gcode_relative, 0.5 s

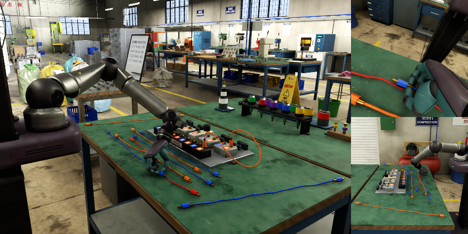R 402 -153 -1, -1 -40 -91, -100 1 0, 0, tips 18 35 106, 19 56 108, 6 44 68, -10 40 60, -21 39 55. Base. Camera -91 -1014 510, 53 80 -27, 84 -55 0

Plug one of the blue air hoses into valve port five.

G91 G1 X0.1 Y0.1 Z15.1 A0.0 B0.0 C0.0 S0.2
M100 (index) -0.2 -0.9 -0.6
M100 (middle) 0.0 0.0 -1.5
M100 (ring) 0.1 0.9 -1.1
M100 (little) -0.6 1.3 -2.4
